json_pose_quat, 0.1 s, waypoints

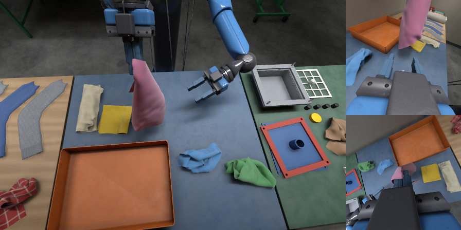R 484 -65 388, 60 3 -80, -8 -99 -10, 5. L 426 123 179, 44 -83 -34, -88 -47 0, 50. Base. Camera 738 10 704, -39 5 -92, 0 100 6
{"right": {"position": [0.484, -0.065, 0.388], "rotation": [0.036, -0.948, 0.056, -0.313], "gripper": 0.005}, "left": {"position": [0.426, 0.123, 0.179], "rotation": [0.295, 0.701, -0.424, 0.492], "gripper": 0.050}, "base": [0.000, 0.000, 0.000]}

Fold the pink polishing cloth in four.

{"right": {"position": [0.484, -0.065, 0.387], "rotation": [0.066, -0.944, 0.126, -0.299], "gripper": 0.000}, "left": {"position": [0.425, 0.123, 0.180]}}
